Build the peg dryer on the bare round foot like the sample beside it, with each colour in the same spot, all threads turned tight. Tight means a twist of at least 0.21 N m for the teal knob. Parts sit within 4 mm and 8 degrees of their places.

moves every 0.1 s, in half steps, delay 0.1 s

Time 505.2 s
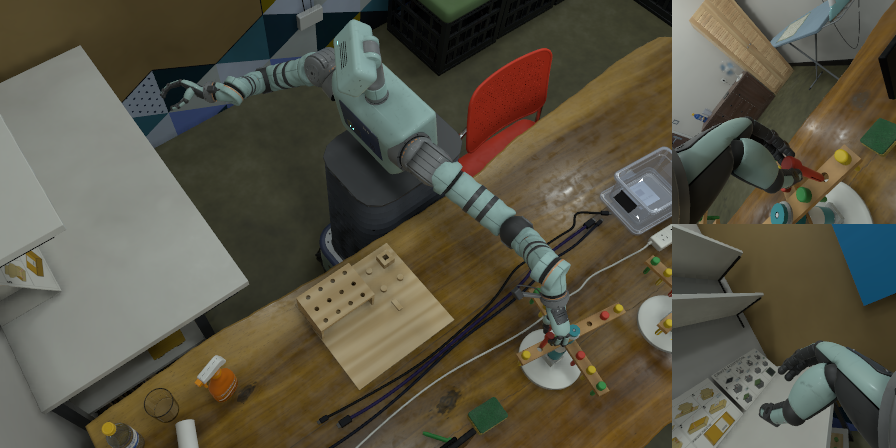C561 R363870569419523446442485580042t513512604i518567605m503567605e428913628 L620878381500600500458500591013t513475604i518449605m504448605e613883457

L496512501
L499516502498500499500
L501530502
L501544502
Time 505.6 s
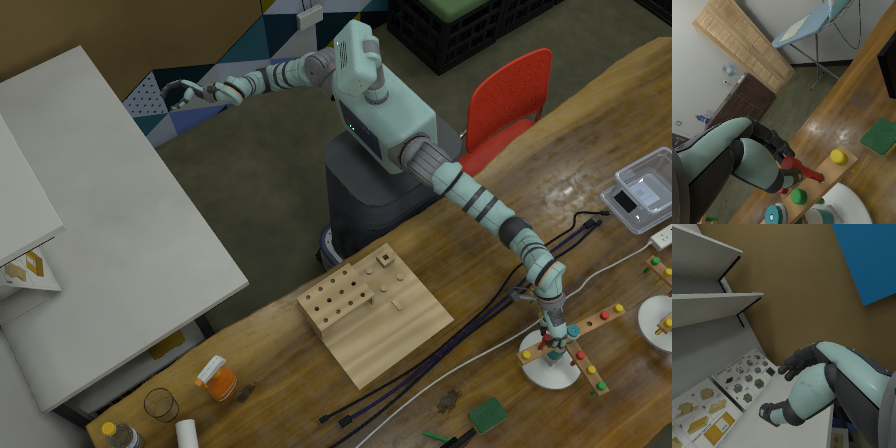C561 R363870569419523446442485580042t513512604i518567605m503567605e428913628 L619882380501600498458502591013t513475604i518449605m504448605e613886458

L501554502
L501556502
L499544502
L499528502
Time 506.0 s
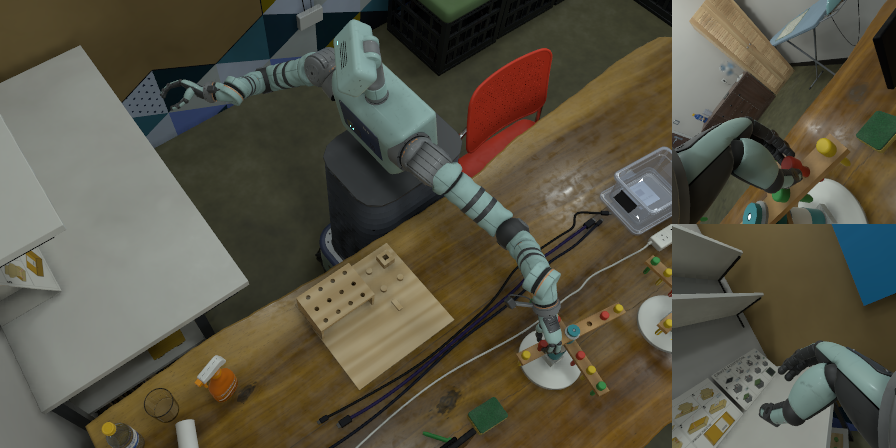C561 R363870569419523446442485580042t513512604i518567605m503567605e428913628 L620893380501600498458502591013t513475604i518449605m504448605e613894461

L501512504
L501500504
hold
hold
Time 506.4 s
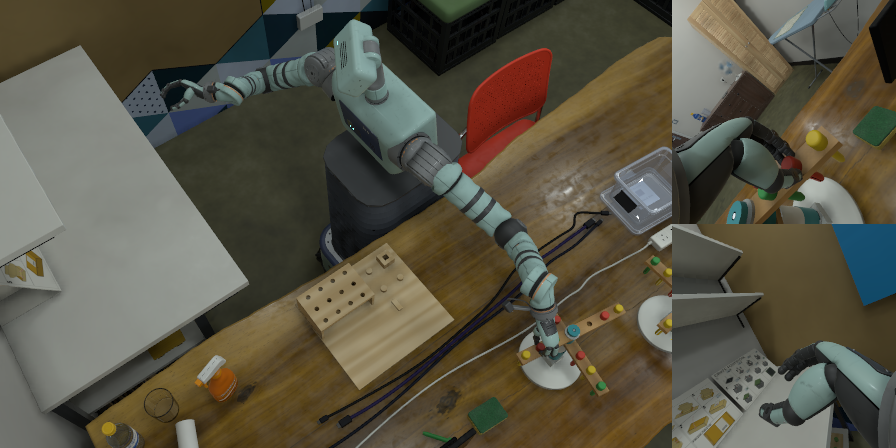C561 R363870569419523446442485580042t513512604i518567605m503567605e428913628 L619898380501600498458502591013t513475604i518449605m504448605e612896463

Lt501494499i500503499m500502499
L501496502t501500500i500501500m500501500
Lt500501500i500499500m500499500
Lt500502500i500498500m500498500
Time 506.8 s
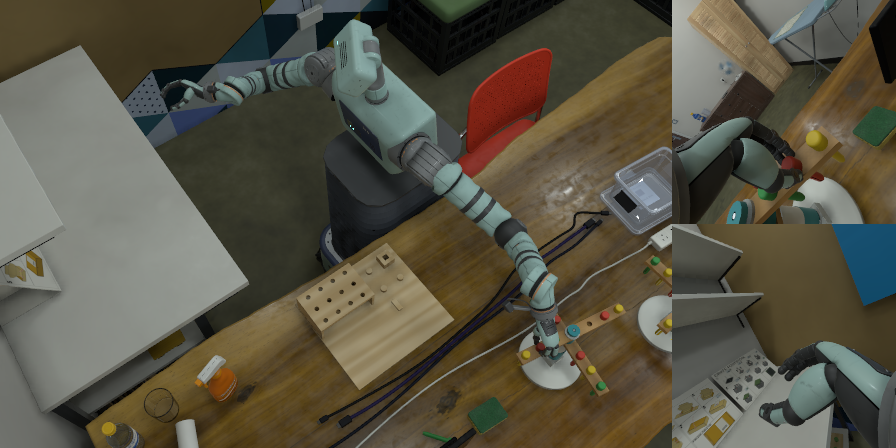C561 R363870569419523446442485580042t513512604i518567605m503567605e428913628 L619898380501600498458502591015t513476605i518448605m504448606e612896463

Lt500502500i500497500m500497500
Lt500502500i500497500m500497500
Lt500506500i500493500m500492500
Lt500505500
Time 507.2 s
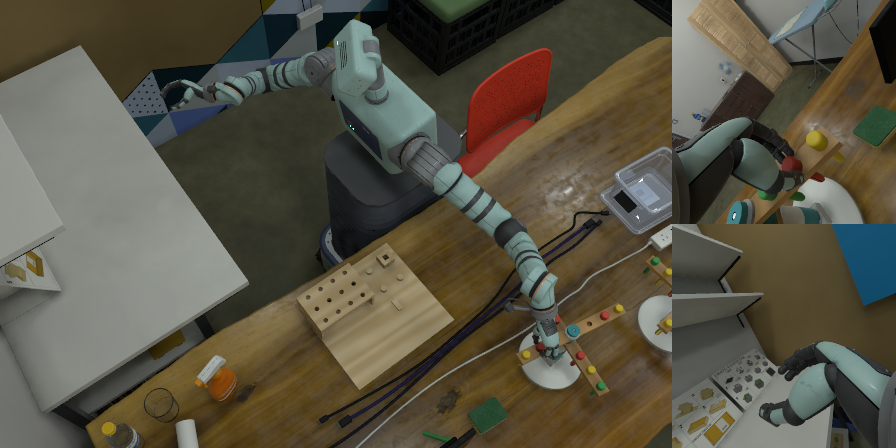C561 R363870569419523446442485580042t513512604i518567605m503567605e428913628 L619898380501600498458502591020t513478605i518445605m504445606e612896463

hold
hold
hold
hold
L501482502
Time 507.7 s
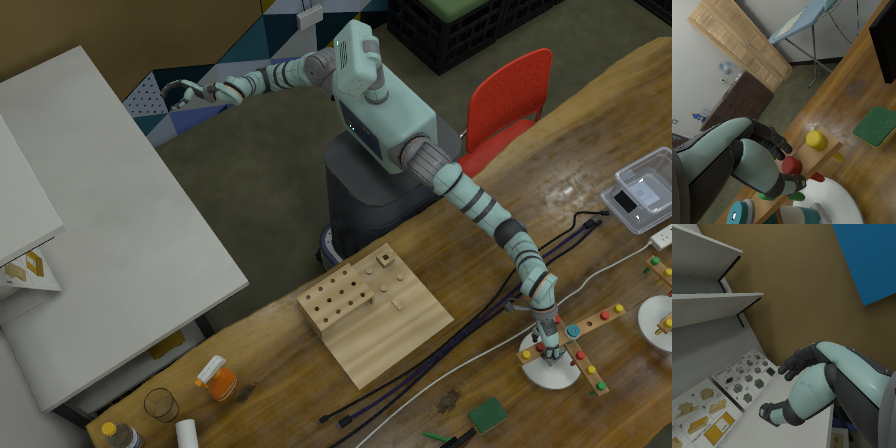C561 R363870569419523446442485580042t513512604i518567605m503567605e428913628 L619898380501600498458502591031t513482605i518440605m504439606e612896463

L499456502
L485446496501504498500
L462456481499512496500
L435478464498520493500
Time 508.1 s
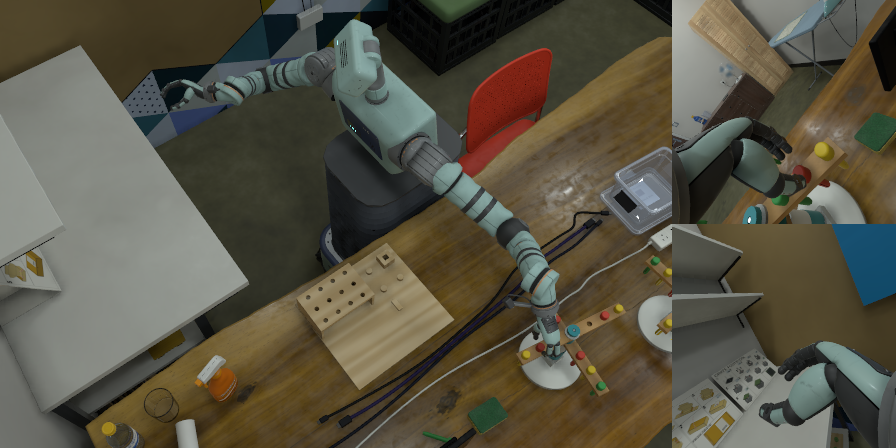C561 R363870569419523446442485580042t513512604i518567605m503567605e428913628 L617890379502600498460502592031t513482605i518440605m504439606e613892460

L415506450498528491500
L402522442496532491500
L398526441496534491500
L398526441496534491500
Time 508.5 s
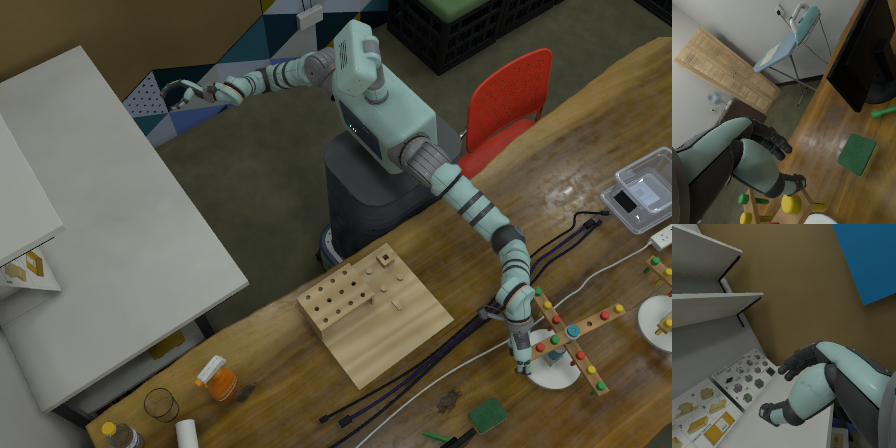C561 R363870569419523446442485580042t513512604i518567605m503567605e428913628 L598892367509600496480506598031t513482605i518440605m504438606e608889453

L396526441495534490500e456498458
L396526443494534492500
L396528443493534494500
L402528444492534491500
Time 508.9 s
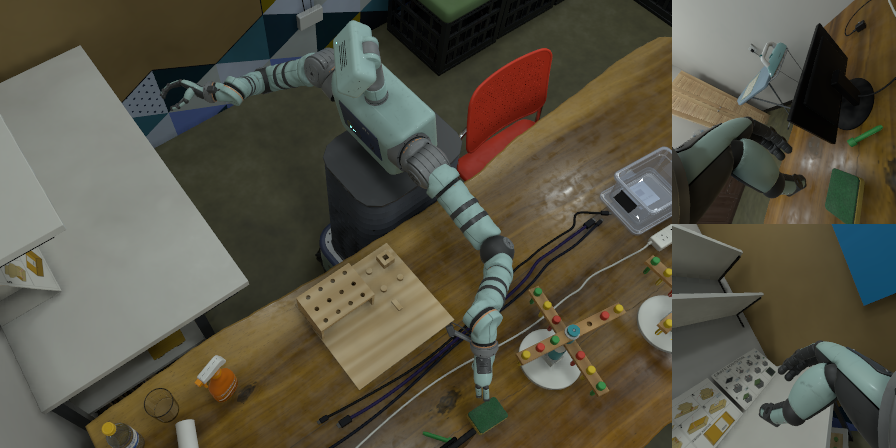C561 R363870569419523446442485580042t513512604i518567605m503567605e428913628 L575898354515598491506509599031t513482605i518439605m504438606e599887444

L407534446492534491500
L420546454493530494500
L439564468495520496500
L460584480496512499500
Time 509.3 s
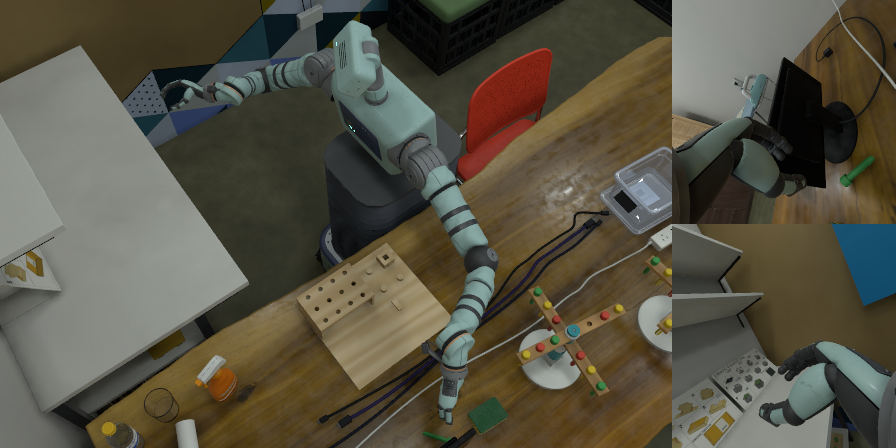C561 R363870569419523446442485580042t513512604i518567605m503567605e428913628 L557908343518597483528511595031t513482605i518439605m504438606e587887437

L480602490
L494612498498502501500
L502612501
L505594497
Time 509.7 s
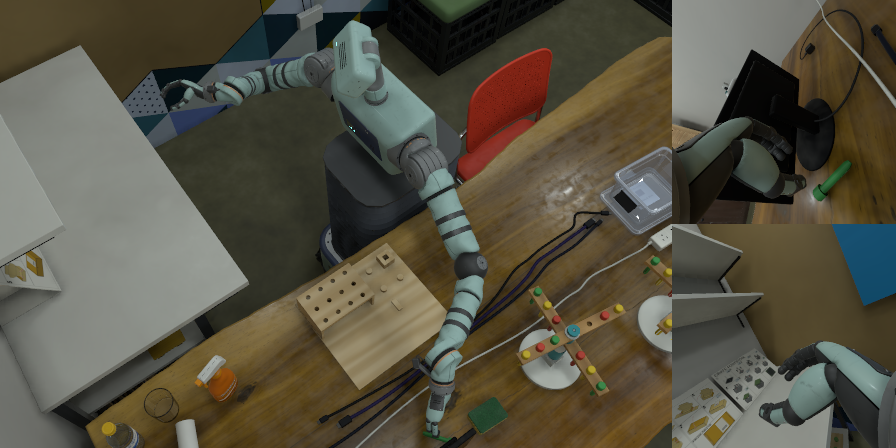C561 R363870569419523446442485580042t513512604i518567605m503567605e428913628 L553931340518597481531512594031t513482605i518439605m504438606e582896438

L506568495
L505538497
L504512501
hold
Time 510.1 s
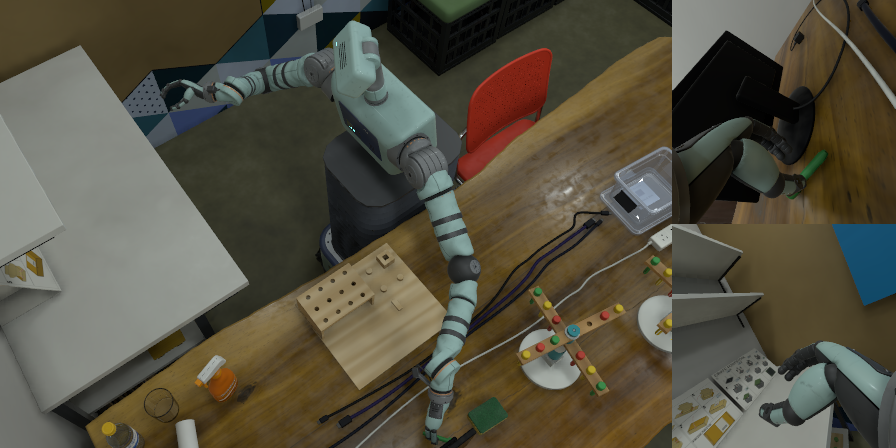C561 R363870569419523446442485580042t513512604i518567605m503567605e428913628 L554945339518597481532513594031t513482605i518439605m504438606e578902439

L501496502
hold
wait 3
L499494502
hold
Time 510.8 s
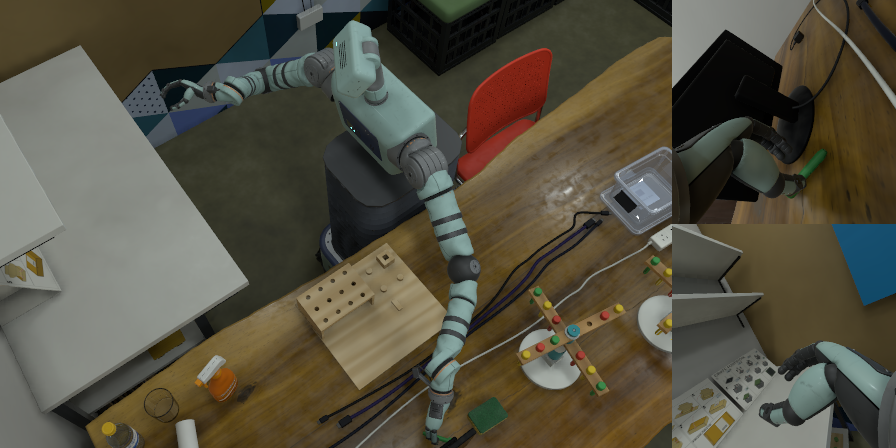C561 R363870569419523446442485580042t513512604i518567605m503567605e428913628 L554945339518597481532513594031t513482605i518439605m504438606e578902439

hold
hold
L506514495t500495500i500505500m500506500
L509534490
L509540490t500497500i499501500m500501500
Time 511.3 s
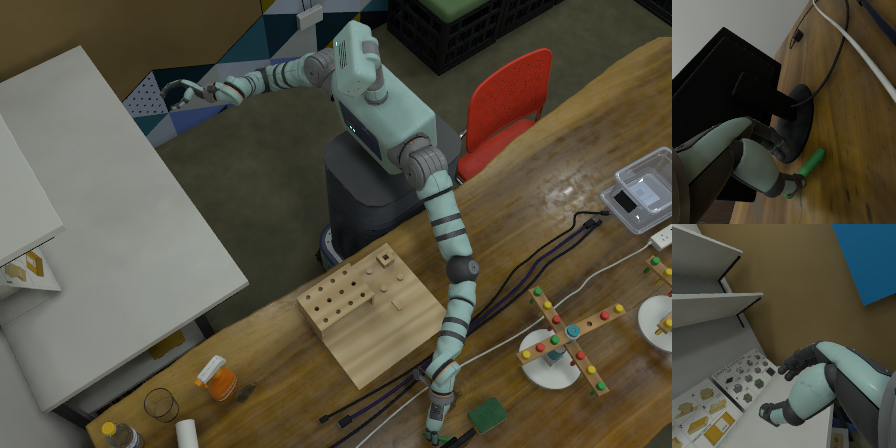C561 R363870569419523446442485580042t513512604i518567605m503567605e428913628 L555947338518597481532513594027t513481605i518442605m504441606e577902438

L508536494t500493499i499504499m500501499
L507520498t500499500i500501500m500501500
hold
hold
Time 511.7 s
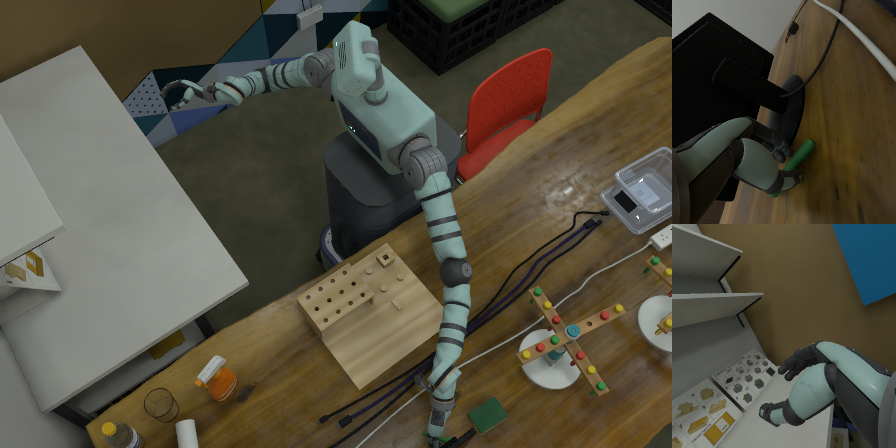C561 R363870569419523446442485580042t513512604i518567605m503567605e428913628 L556954336518597481532513594019t513476604i518445605m504443605e572903437

hold
Lt500499500i500503500m500503500
Lt500497500i500505500m500506500
Lt500496500i500506500
Lt500496500i500506500m500506500
Lt500496500i500506500m500506500
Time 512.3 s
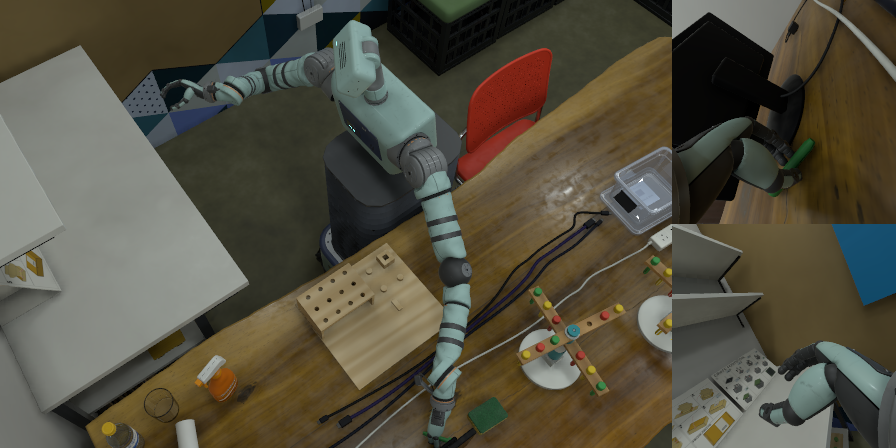C561 R363870569419523446442485580042t513512604i518567605m503567605e428913628 L556954337518597481532513594013t513474604i518448606m504449606e572903437

Lt500501500i500503500m500504500
Lt501496499i499503499m500501499
Lt501492497i499505497m500502498
Lt502488496i499506497
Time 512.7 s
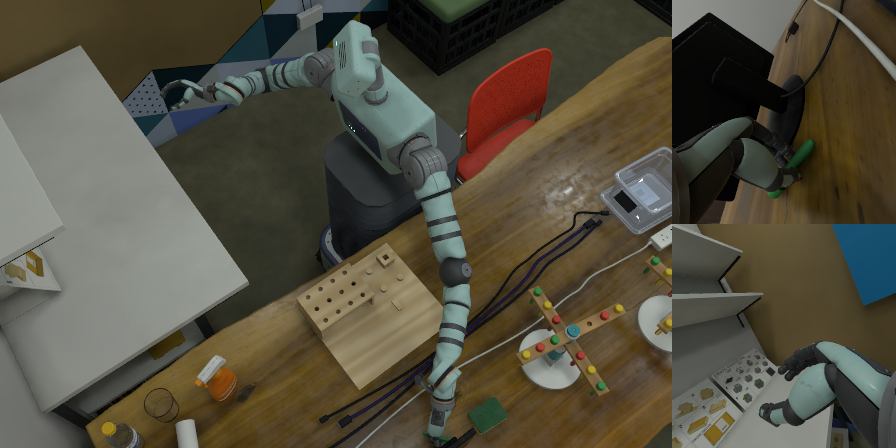C561 R363870569419523446442485580042t513512604i518567605m503567605e428913628 L556954336518597481532513594009t512473605i518452606m504451606e572903437

Lm500503498
Li500507498m500504498
Lt501490497
hold
L499496502
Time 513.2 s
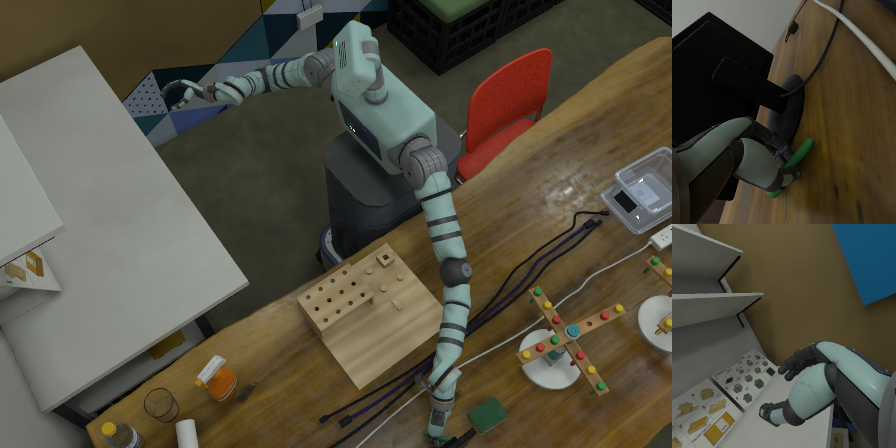C561 R363870569419523446442485580042t513512604i518567605m503567605e428913628 L556954336518597481532513594008t512472604i518452605m503451605e572903437

L497484503
L490472507
L469464514
L445462524
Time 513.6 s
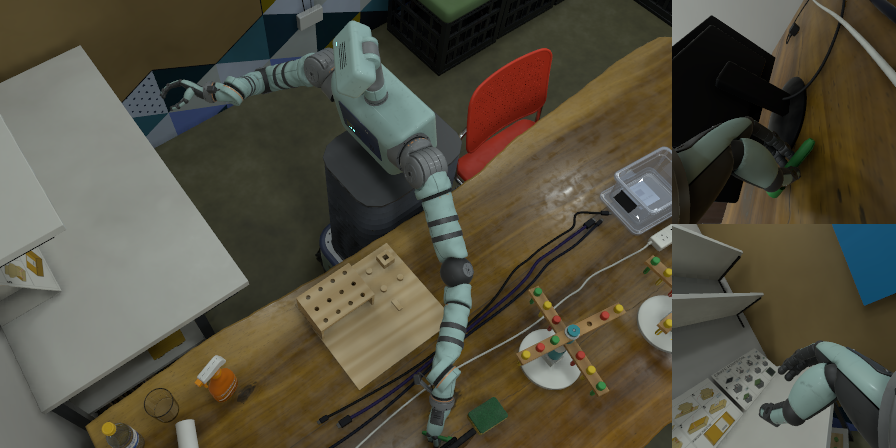C561 R363870569419523446442485580042t513512604i518567605m503567605e428913628 L555952337518597481532513594008t512472604i518452606m503451605e573903437

L440466543
L442470564500502500500
L449472589500506500500
L454476609
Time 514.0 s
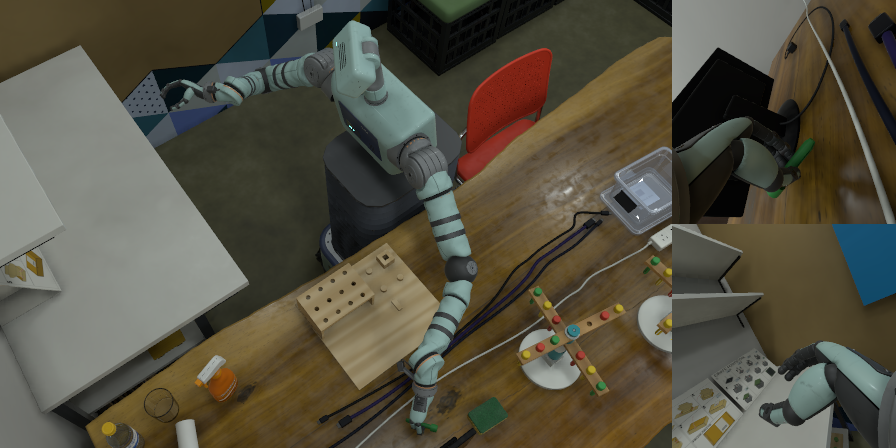C561 R363870569419523446442485580042t513512604i518567605m503567605e428913628 L543945346518596481532513594008t512472604i518452606m503451605e578906441

L455482618502506501500
L453488618502506501500
L453496620502506501500
L453500618502506501500
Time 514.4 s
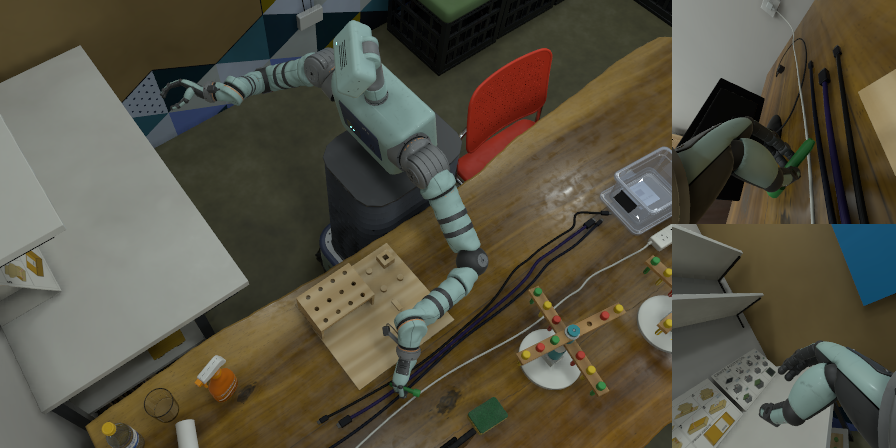C561 R363870569419523446442485580042t513512604i518567605m503567605e428913628 L532941370517596479536514592008t512472604i518452606m503451605e587913451

L456506616502506501500
L458510607502506501500
L469516576
L483520543502502501500
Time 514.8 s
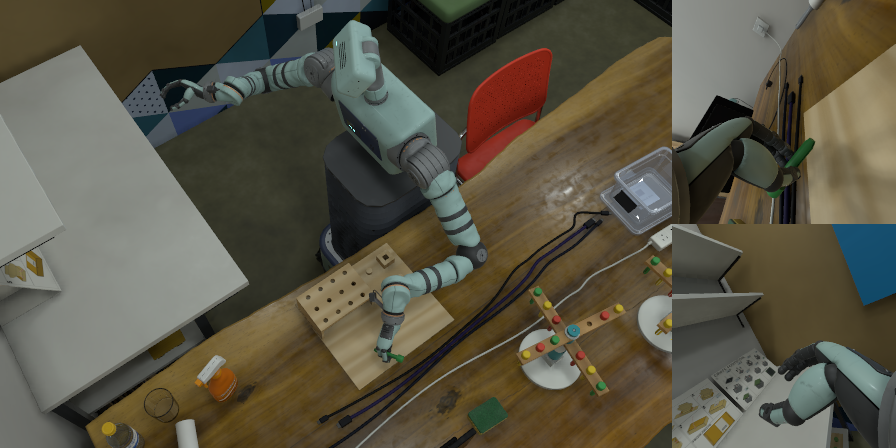C561 R363870569419523446442485580042t513512604i518567605m503567605e428913628 L523943395516596478540514591008t512472604i518452606m503451605e589921461

L494514521
hold
hold
hold
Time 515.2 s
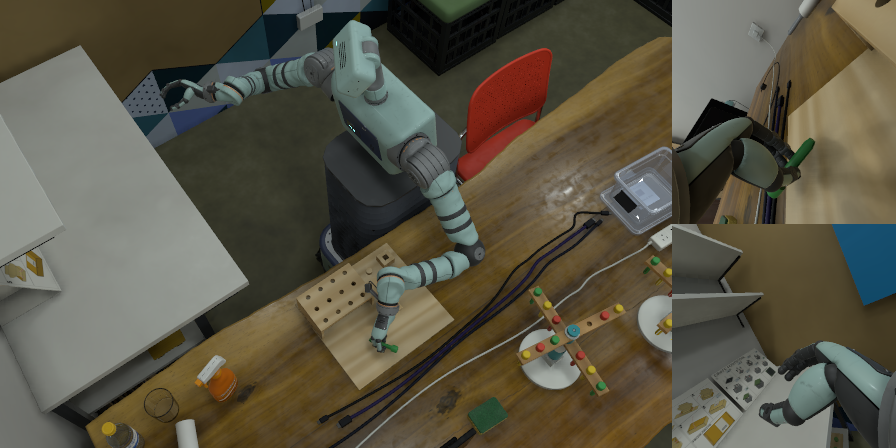C561 R363870569419523446442485580042t513512604i518567605m503567605e428913628 L521946401516596479541513590008t512472604i518452606m503451605e588924464

hold
hold
L500498500
hold
L502498501
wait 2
L502512501
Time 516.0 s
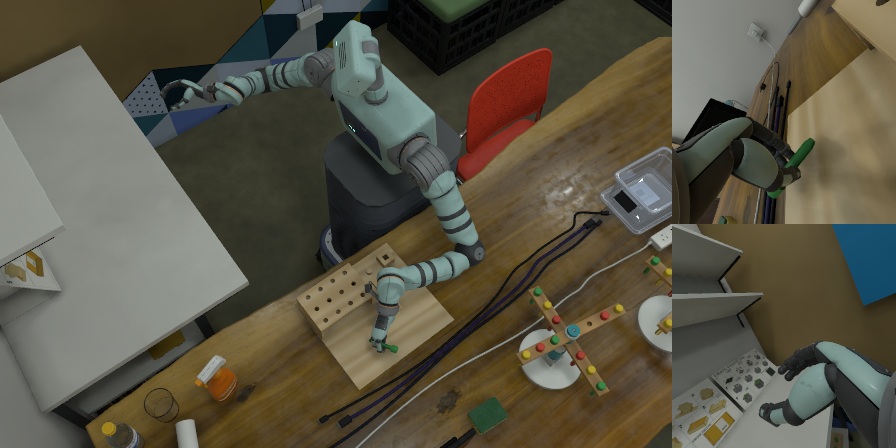C561 R363870569419523446442485580042t513512604i518567605m503567605e428913628 L521946400515597479541513590008t512472604i518452606m503451605e588924464

L502526501
L502524501
L501518502
hold
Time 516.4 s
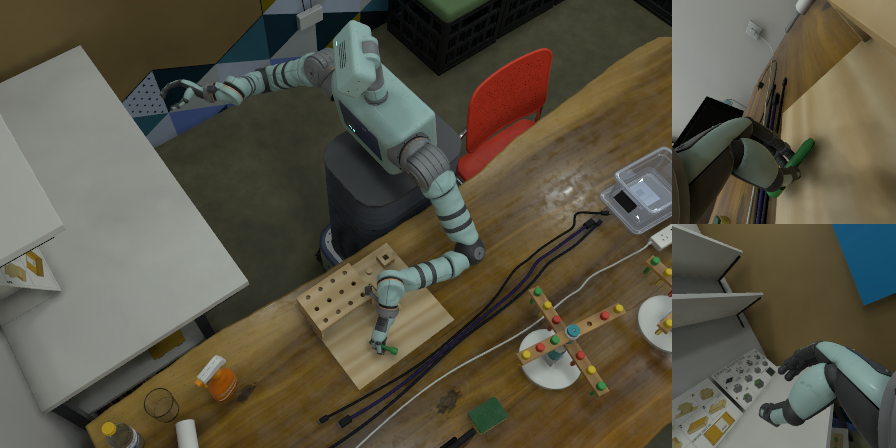C561 R363870569419523446442485580042t513512604i518567605m503567605e428913628 L521950400515597479541513590008t512472604i518452606m503451605e588925465

hold
hold
Lt501495499i499504499m500502500
Lt499500500i500501500m500501500
Lt500501500i500499500m500499500
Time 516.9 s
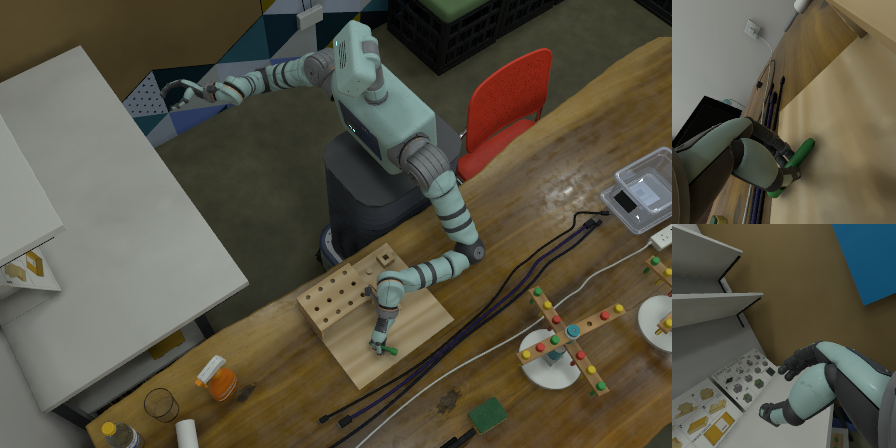C561 R363870569419523446442485580042t513512604i518567605m503567605e428913628 L521952400515597479541513590008t512472604i518452606m503451605e588925465

Lt500501500i500498500m500498500
Lt500502500i500497500m500497500
Lt500503500i500497500m500497500
Lt500508500i500490500m500491500
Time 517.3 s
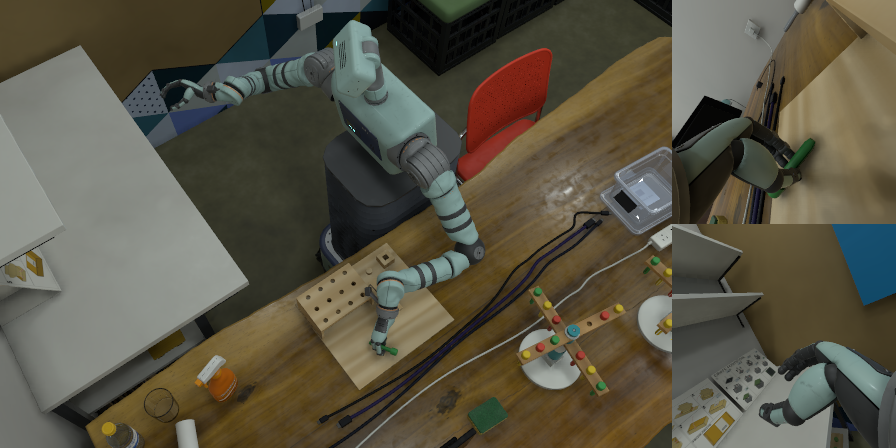C561 R363870569419523446442485580042t513512604i518567605m503567605e428913628 L521952400515597479541513590012t512474604i518449606m503449606e588925465

Lt501508500i500490500m500490500
Lt501508500
Lt501507500
hold
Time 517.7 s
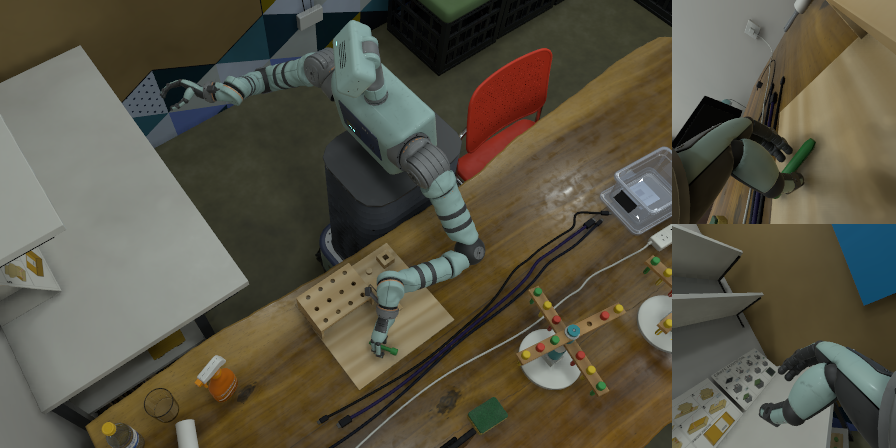C561 R363870569419523446442485580042t513512604i518567605m503567605e428913628 L521952400515597479541513590028t512480604i518440606m503440606e588925465

Lt501505501
L499486504t501505501
L498464508502500501500
L507458504509502513500t500499500
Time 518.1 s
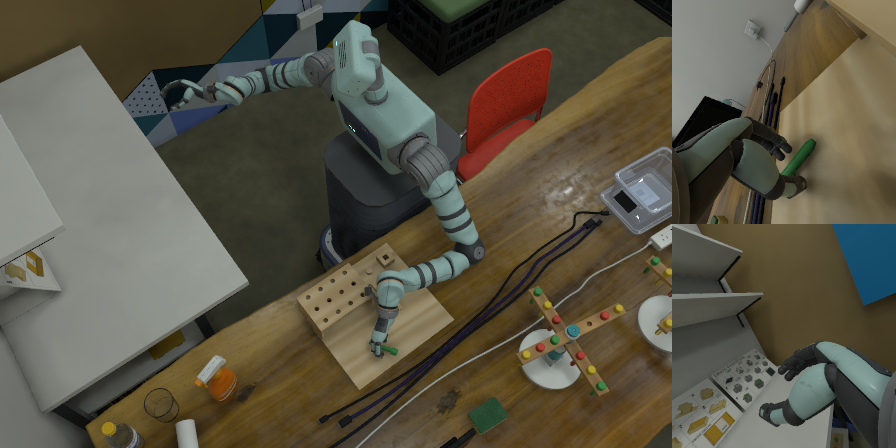C561 R363870569419523446442485580042t513512604i518567605m503567605e428913628 L520951401515597479541513590034t513485605i518439606m503439606e588925465

L525470493520502533500t500497500
L540484485526502545500t500496500
L545490480530504548500
L544492479529504550500
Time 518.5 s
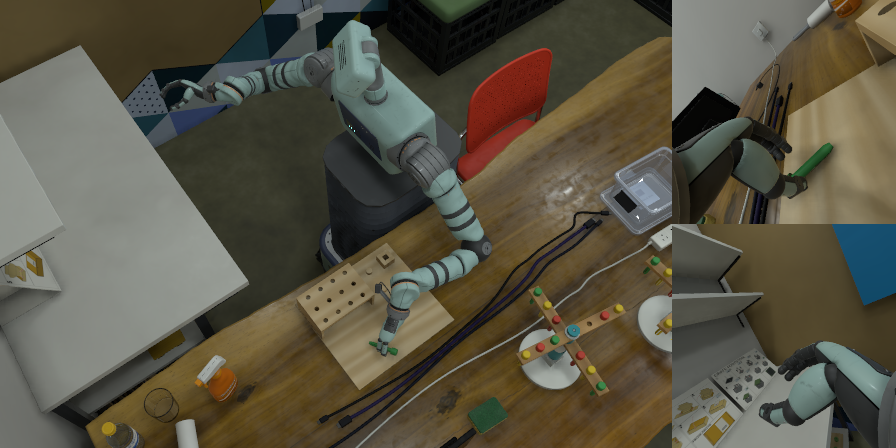C561 R363870569419523446442485580042t513512604i518567605m503567605e428913628 L524945400495600492540509591033t513484605i518439606m503439606e595921467

L544494479529502550500
L543496481529502550500e514494515
L541494481528502548500e504502509
L531500488522502540500
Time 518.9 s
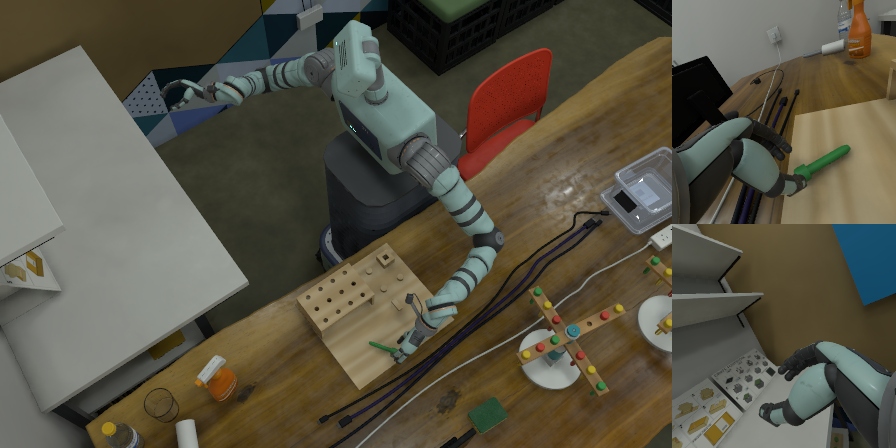C561 R363870569419523446442485580042t513512604i518567605m503567605e428913628 L532944396459590515540503592031t513483605i518439606m503439606e602918470

L514508496513500527500
L500508500507500512500
L497502503503500505500
hold
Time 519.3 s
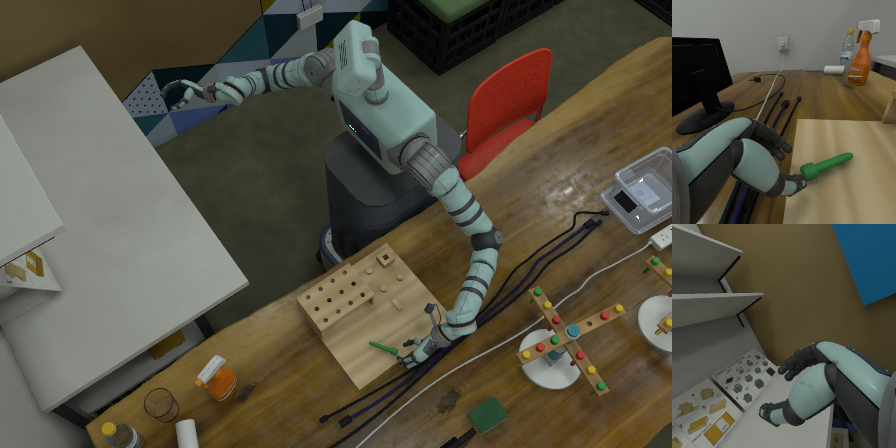C561 R363870569419523446442485580042t513512604i518567605m503567605e428913628 L536945394441577525540500592031t513483605i518439606m503439606e600919471

hold
hold
L490512507
L476526512
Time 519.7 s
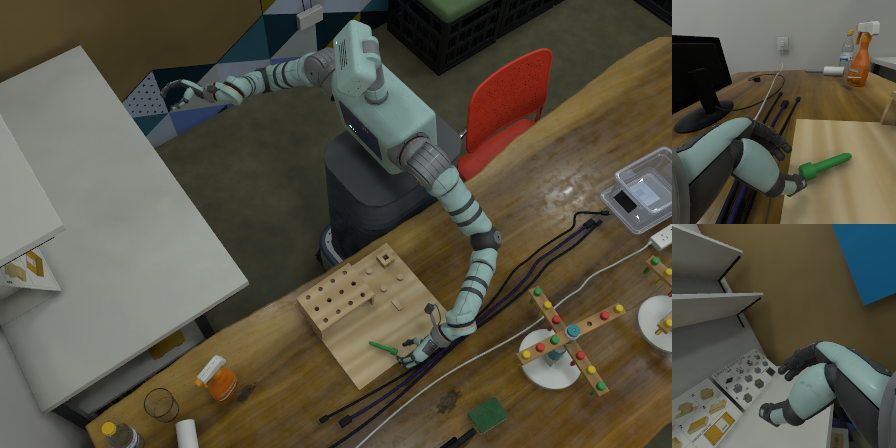C561 R363870569419523446442485580042t513512604i518567605m503567605e428913628 L535945394441576525540500592031t513483605i518439606m503439606e600920471

L474528511
L480524511
L490514507
L497502503
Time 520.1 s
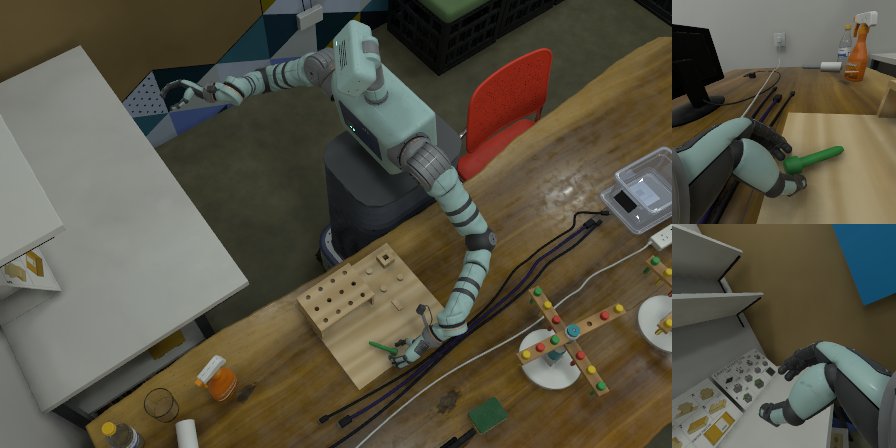C561 R363870569419523446442485580042t513512604i518567605m503567605e428913628 L530951396441576525540501592031t513483605i518439606m503439605e597923473

hold
hold
Lt499497500i500505500m500502501
Lt499491500i500507500m500508501
Lt500489500i500507500m500511501
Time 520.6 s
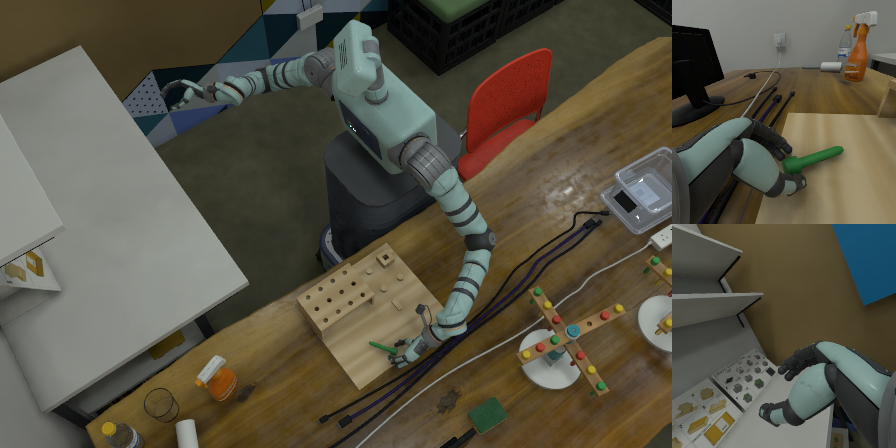C561 R363870569419523446442485580042t513512604i518567605m503567605e428913628 L530951396441577525540501592029t513481605i518441606m503440605e597923473

Lt500494500i500507500m500505500
Lt500495499i500505499m500507499
Lm500503499
Lt501492498i499506498m500504499
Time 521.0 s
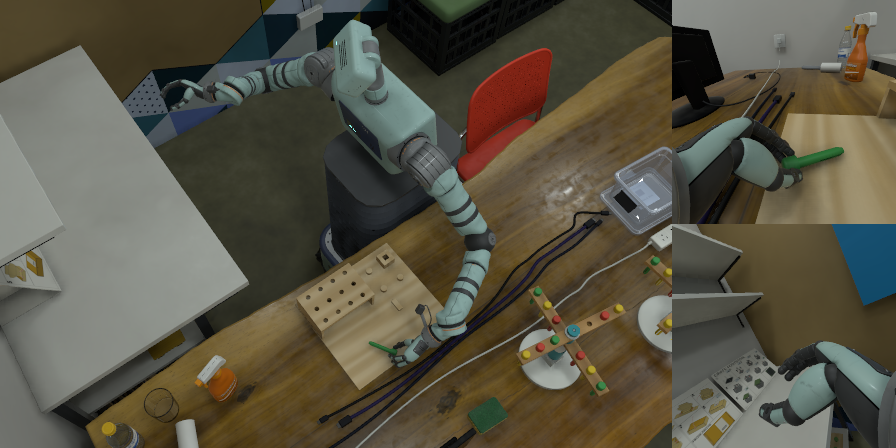C561 R363870569419523446442485580042t513512604i518567605m503567605e428913628 L530951396441576525540501592017t513474605i518446606m504444606e597923473

Lt501489496i499508497m500505498
L501498504
L501472502t501489497i500509497m500506498
L501438502m500505499
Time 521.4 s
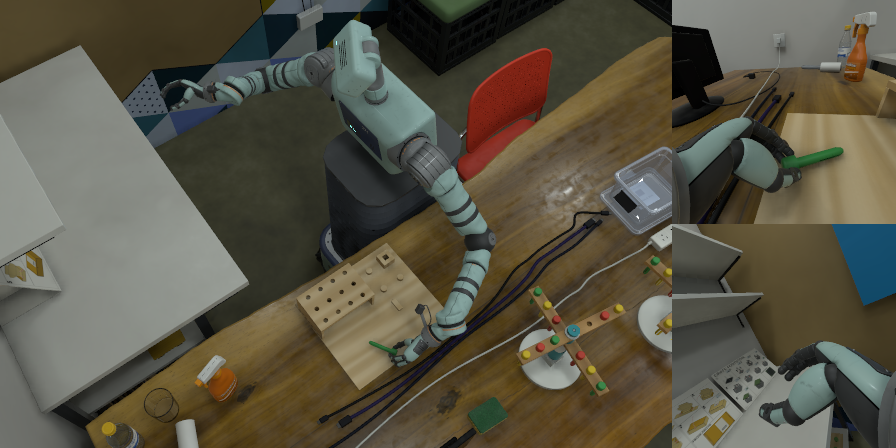C561 R363870569419523446442485580042t513512604i518567605m503567605e428913628 L530950397441576525540501592015t512473604i518447605m504445605e597923473

L499406504t501492498i500506498m500503499
L494392507501502498500t502491497e527452470
L480398511495506490500t502489497i499507498
L464418517485512479500t502488496
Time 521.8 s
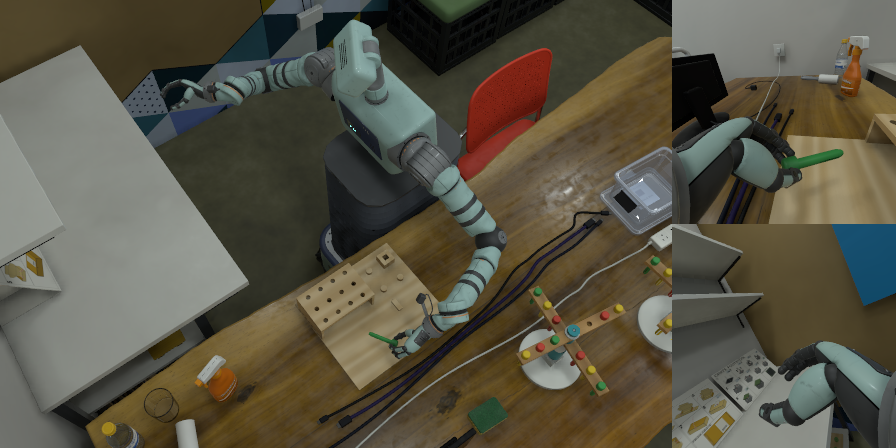C561 R363870569419523446442485580042t513512604i518567605m503567605e428913628 L528928398444579525542501591014t513474604i518447605m504446605e604912466

L447442524478518469500m500503499
L432460532474522459500i499508498
L427470535473524457500t501489497m500504499e473444430
L425474536471526456500
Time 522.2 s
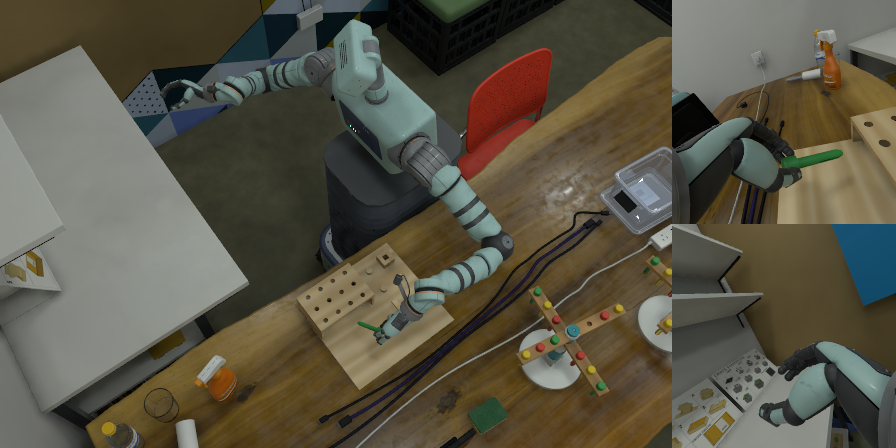C561 R363870569419523446442485580042t513512604i518567605m503567605e428913628 L517920403468593517554503584014t513473604i518447606m503446606e603902456

L424476538471526456500
L426476541471524458500
L428476541467524463500e422438433
L429476542462524466500e410470445
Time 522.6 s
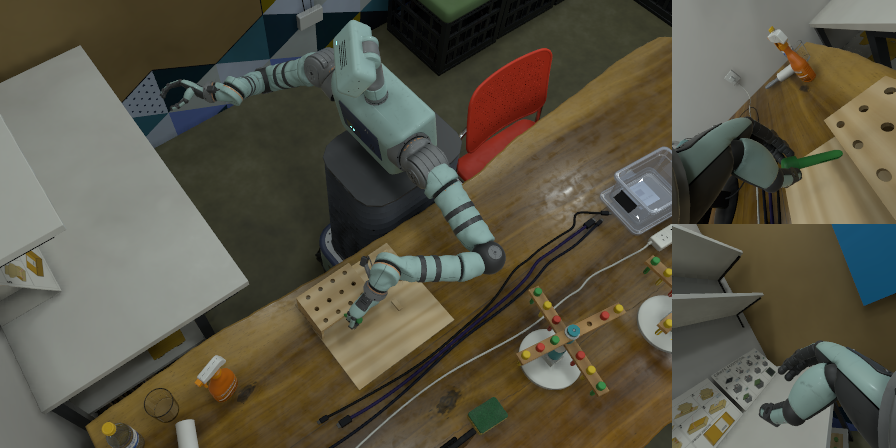C561 R363870569419523446442485580042t513512604i518567605m503567605e428913628 L501916410502600496569501572014t513473604i517447606m503446606e592886440

L431478542460524467500e396500455
L431480544459524469500
L428480546458524471500
L431482544459524469500t501490497i500507498m500503499
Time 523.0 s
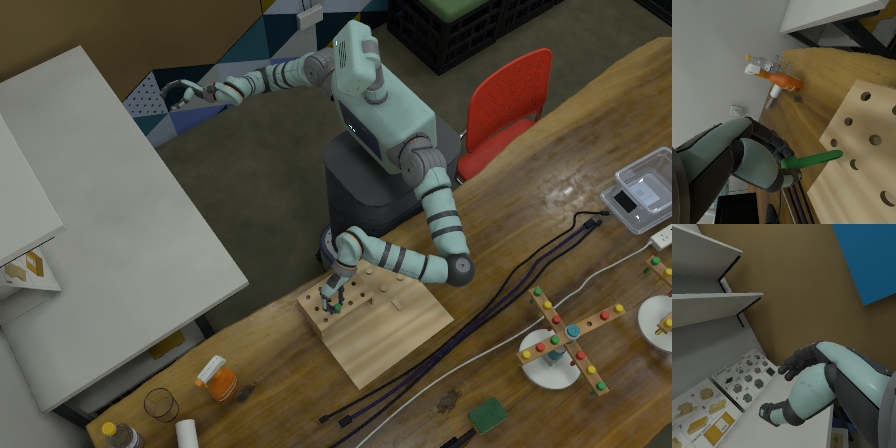C561 R363870569419523446442485580042t513512604i518567605m503567605e428913628 L487912418522590464581503558014t513473604i517447606m503446606e570884430

L438490542461524470500t501492498i500506498m500502499
L446500536464522475500
L466518523477514485500
L488530511
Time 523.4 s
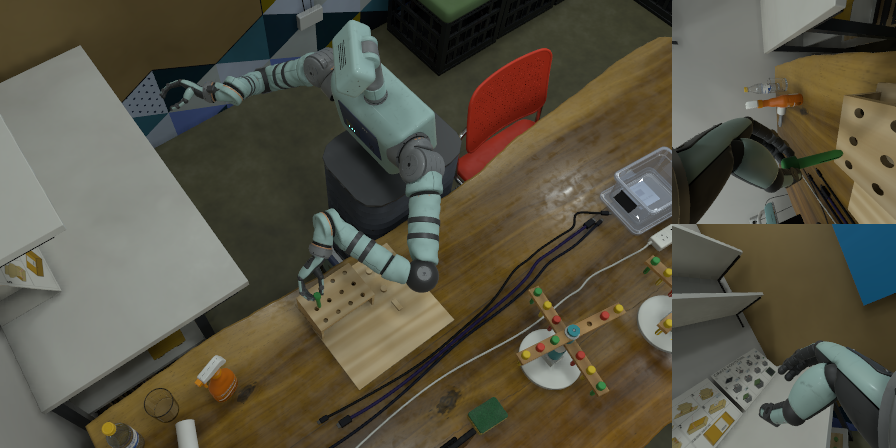C561 R362871569419523446442485580042t513512604i518567605m503567605e428913628 L474911426531571436590500543015t513474604i518447605m503446606e547890429

L501522502
hold
hold
L501498502
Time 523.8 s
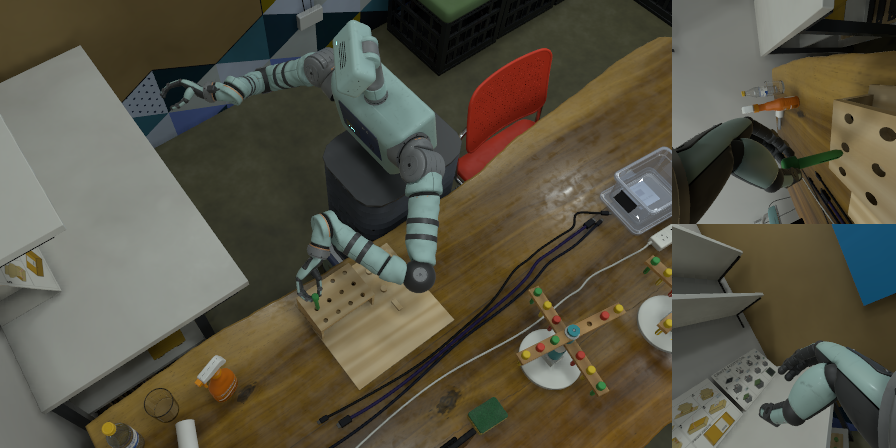C561 R363870569419523446442485580042t513512604i518567605m503567605e428913628 L473915426531570435590500543015t512474605i518447605m503446606e545893430

hold
L502502501507500506500
L504506501509500511500
L504510501506500508500
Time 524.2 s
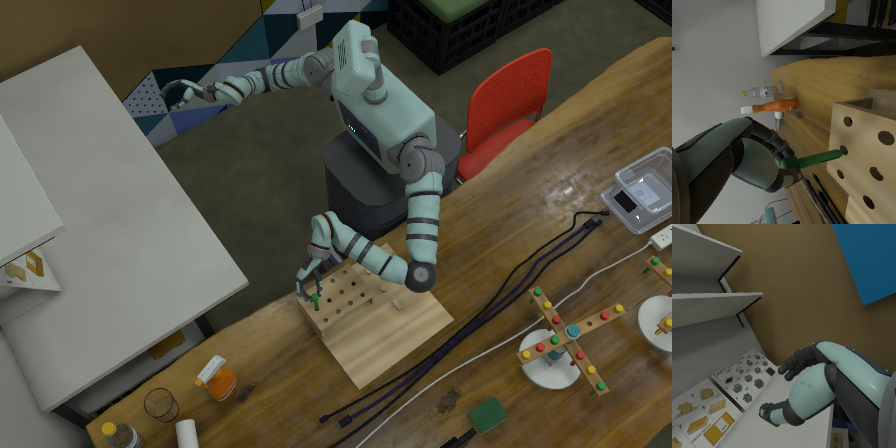C561 R362870569419523446442485580042t513512604i518567605m503567605e428913628 L473916426529572437590501543015t512474605i518447605m503446606e546893430

L504512501503500503500
L502506501
hold
hold
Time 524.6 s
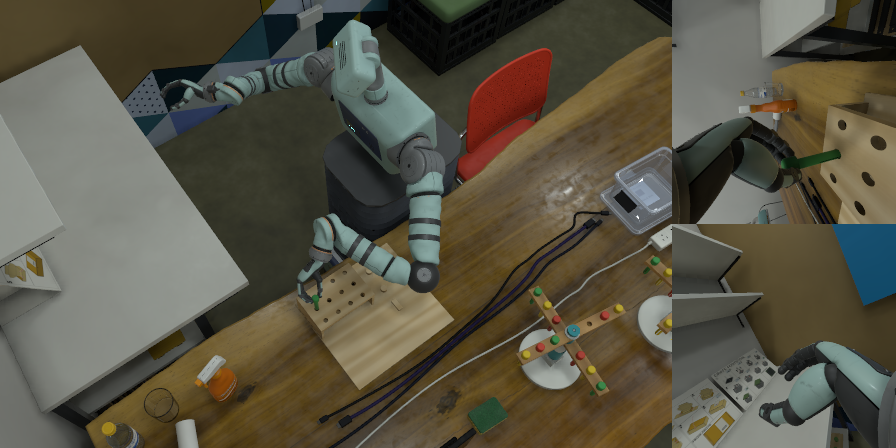C561 R363870569419523446442485580042t513512604i518567605m503567605e428913628 L473918427527574439590503543015t512474605i518447605m503446606e548893430

hold
L502518501
L502540501
L502550501
L502550501
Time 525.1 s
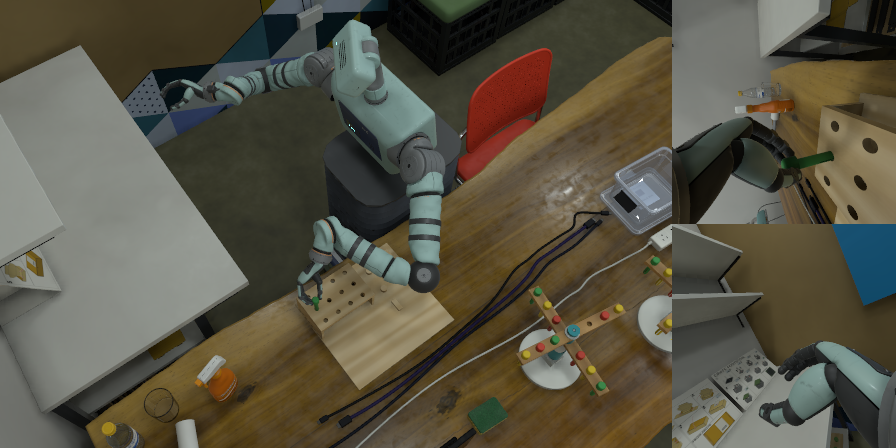C561 R363870569419523446442485580042t513512604i518567605m503567605e428913628 L473922426527574439590502543015t512474605i518447605m503446606e549895431

L501544502
L503534503
L502518501
L502504501
